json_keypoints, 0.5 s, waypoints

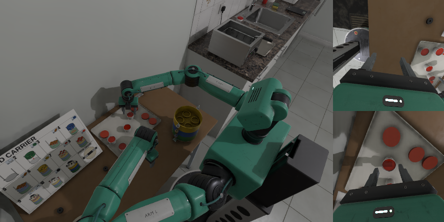R 699 65 65, 0 1 -100, -73 -68 0, 58. L 365 260 178, 0 0 -100, 100 -5 0, 71. Base. Camera 93 538 1034, 36 -52 -78, -76 -65 8
{"right": {"points": [699.4, 63.7, 184.9, 727.5, 91.4, 65.1, 670.4, 38.3, 64.8]}, "left": {"points": [364.8, 260.3, 298.1, 410.4, 257.9, 178.2, 320.0, 262.5, 177.9]}, "base": [0.0, 0.0, 0.000]}

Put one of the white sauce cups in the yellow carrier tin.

{"right": {"points": [700.4, 59.2, 154.9, 729.2, 86.5, 35.1, 671.7, 33.9, 34.6]}, "left": {"points": [364.8, 260.3, 298.0, 410.6, 257.9, 178.2, 320.1, 262.6, 177.8]}, "base": [0.1, -0.1, 0.000]}
